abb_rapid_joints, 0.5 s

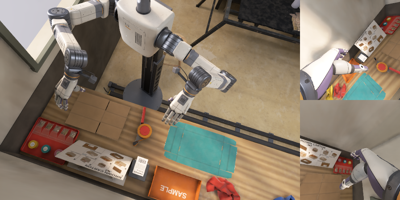R joints 108 6 -81 72 -110 90 -116, 625 54 1410, 0 0 -100, 100 0 0, 96, tips 15 -12 123, 21 106 124, 4 106 125, -13 107 122, -28 104 102. L joints -33 77 77 125 90 -98 23, 360 443 1380, 0 0 -100, -100 0 0, 87, tips 60 -19 121, 23 -122 116, 4 -121 123, -13 -115 119, -29 -106 101. Torso joints 907. Base. Camera 705 499 2241, -33 -19 -92, -62 79 6
T_ROB_R: MoveAbsJ [107.7,6.0,-80.8,71.8,-110.4,90.5,-115.9], vmax, fine, tool0;
T_ROB_R: g_MoveTo 96.0;
T_ROB_R: Set_thumb [14.9,-12.0,123.1];
T_ROB_R: Set_index [21.1,105.6,124.2];
T_ROB_R: Set_middle [3.9,106.3,125.3];
T_ROB_R: Set_ring [-12.5,106.7,121.6];
T_ROB_R: Set_little [-28.1,104.4,102.2];
T_ROB_L: MoveAbsJ [-32.5,77.2,76.9,124.8,90.2,-98.1,22.5], vmax, fine, tool0;
T_ROB_L: g_MoveTo 87.4;
T_ROB_L: Set_thumb [59.7,-19.3,121.3];
T_ROB_L: Set_index [22.9,-122.1,116.2];
T_ROB_L: Set_middle [3.9,-121.4,122.8];
T_ROB_L: Set_ring [-13.4,-114.7,119.3];
T_ROB_L: Set_little [-29.3,-106.2,101.1];
Set_torso [907.2];
Set_base [0.0,0.0,0.0];

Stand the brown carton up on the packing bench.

T_ROB_L: g_MoveTo 30.6;
T_ROB_L: Set_thumb [56.9,-102.1,75.8];
T_ROB_L: Set_index [26.9,-143.2,98.2];
T_ROB_L: Set_middle [4.8,-153.6,102.1];
T_ROB_L: Set_ring [-18.0,-145.3,97.7];
T_ROB_L: Set_little [-39.6,-122.0,86.3];
Set_base [0.0,-0.1,0.0];
